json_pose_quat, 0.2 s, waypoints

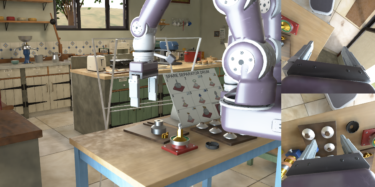R 245 -329 950, 0 1 -100, 35 94 0, 78. L 380 164 1111, 0 0 -100, 0 100 0, 94. Base. Camera -114 940 1315, 54 -82 -20, -84 -55 -1
{"right": {"position": [0.245, -0.329, 0.950], "rotation": [0.002, -0.176, -0.984, -0.003], "gripper": 0.078}, "left": {"position": [0.380, 0.164, 1.111], "rotation": [0.000, 0.000, -1.000, 0.001], "gripper": 0.094}, "base": [0.000, 0.000, 0.000]}

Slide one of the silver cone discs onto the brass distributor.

{"right": {"position": [0.244, -0.330, 0.940]}, "left": {"position": [0.381, 0.163, 1.111], "rotation": [0.001, 0.000, -1.000, 0.000]}}
